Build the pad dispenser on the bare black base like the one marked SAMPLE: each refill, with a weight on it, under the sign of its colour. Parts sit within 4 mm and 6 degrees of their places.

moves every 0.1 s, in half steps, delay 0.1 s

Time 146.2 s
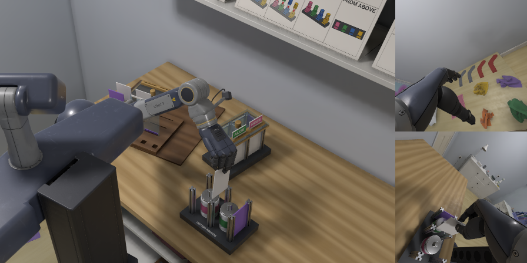C541 R523762508499599489566493425000t515540624i517554625m507545563r490543556l479540552e449758558 L312739519500600500585500447096t515512623i521394624m504394625r487393622l472396602e380742476

R504508501
R506510501
R504510501
R502508499
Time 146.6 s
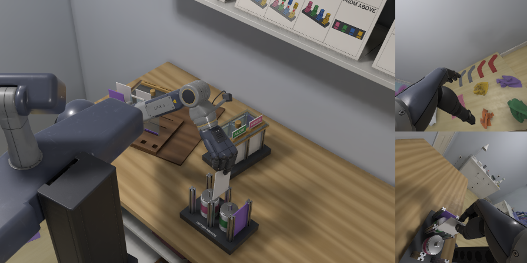C541 R524765508498599489566493425000t515540624i517554625m507545563r490543556l479540552e448759557 L312739519500600500585500447096t515512623i521394624m504394625r487393622l472396602e380742476

R501504496
hold
hold
hold
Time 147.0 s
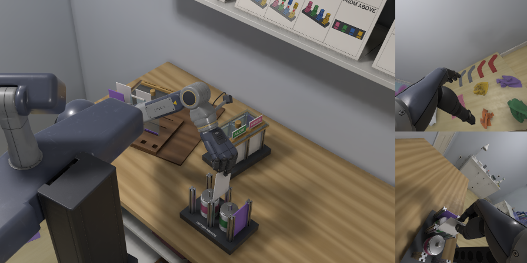C541 R524766509499599489566493425000t515540624i517554625m507545563r490543556l479540552e448760557 L312739519500600500585500447096t515512623i521394624m504394625r487393622l472396602e380742476

hold
R496510493503500495500
R491526487509500490500
R491538487511500490500
R492546490508500494500
